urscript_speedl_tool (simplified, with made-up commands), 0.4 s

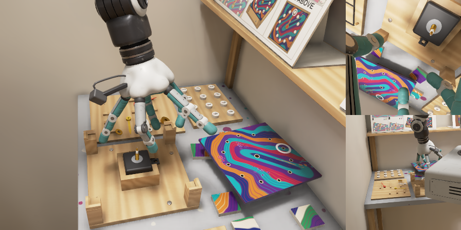R -3 378 456, 30 93 -21, 29 13 95, 79, tips 0 -54 146, 112 -37 129, 26 36 147, -26 36 147, -112 -36 130. Base. Camera 510, 3 59 80, 100 -5 0

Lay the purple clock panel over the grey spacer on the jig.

speedl(in_tool([-0.047, 0.021, 0.015, 0.01, -0.34, -1.05]), a=5)
rq_move(183)
set_thumb([0.000, 0.037, 0.000])
set_index([0.000, 0.000, 0.000])
set_middle([-0.019, -0.029, 0.000])
set_ring([0.019, -0.028, 0.000])
set_little([0.000, 0.000, 0.000])
set_base([0.000, 0.000, 0.000])
